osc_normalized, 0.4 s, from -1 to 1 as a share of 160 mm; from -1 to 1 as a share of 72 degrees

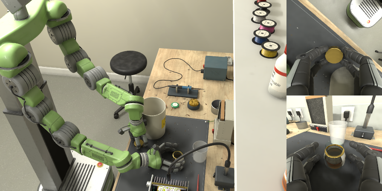R 744 -208 33, 87 44 -22, 45 -89 0, 74, tips 18 -45 147, 18 45 147, -18 45 147, -18 -45 147. L 545 -151 18, 0 0 -100, -62 79 0, 27, tips 19 22 147, 18 -22 147, -18 -23 147, -18 22 147. Camera 829 -1018 1119, -20 72 -66, 97 22 -6

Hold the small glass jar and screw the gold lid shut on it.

[0.000, 0.000, 0.000, 0.000, 0.000, 0.000, -0.20, 0.000, 0.000, 0.000, 0.000, 0.000, 0.000, 0.000, 0.000, 0.000, 0.000, 0.000, 0.000, 0.000, 0.000, 0.000, 0.000, 0.000, 0.000, 0.91, 0.000, -0.130, -0.070, 0.000, 0.170, -0.107, 0.000, 0.179, -0.106, 0.000, -0.179, -0.112]
